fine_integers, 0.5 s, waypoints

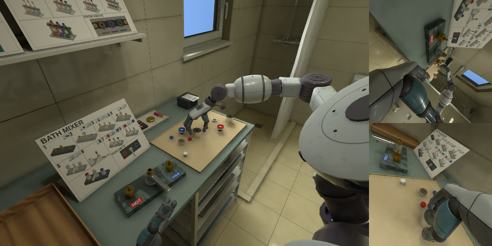R 779 -318 854, -1 0 -100, 66 75 -1, 60, tips 21 18 153, 33 98 155, 9 98 154. L 503 178 972, 7 -85 52, -45 44 78, 119, tips 21 14 152, 30 -130 154, 6 -130 154. Base. Camera 236 388 1504, 56 -61 -56, -75 -67 -1
77941,-31768,85382,-11071,-29299,53,6013,2112,1759,15312,3348,9813,15501,871,9809,15449,50310,17840,97246,10153,-1713,4579,11900,2140,1356,15193,2991,-12961,15359,576,-13013,15448,0,0,0

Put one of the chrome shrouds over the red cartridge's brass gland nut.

77957,-31754,85006,-11083,-29319,25,4982,2112,2259,15312,3348,9213,15501,871,9309,15449,50329,17903,97196,10106,-1702,4606,11900,2136,1350,15194,2991,-12959,15360,574,-13010,15448,10,-51,-5
